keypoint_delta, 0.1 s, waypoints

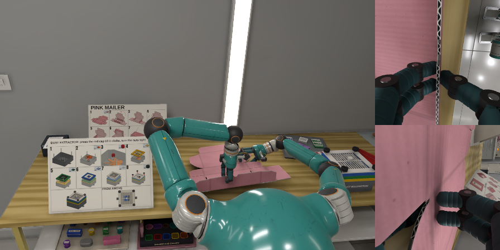R 291 889 1265, -89 45 -9, -45 -89 -4, 2, tips 0 -12 129, 12 7 130, -12 6 130. L 192 807 1016, -1 100 9, 11 9 -99, 0, tips 0 9 144, 12 -6 146, -12 -5 146. Base. Camera 944, 1 48 88, 100 -3 0

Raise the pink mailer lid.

R505503474486477537493486527t500510493i500492495m500493496 L503552470496497536496491535t500483491i500512494m500512494 B500500500
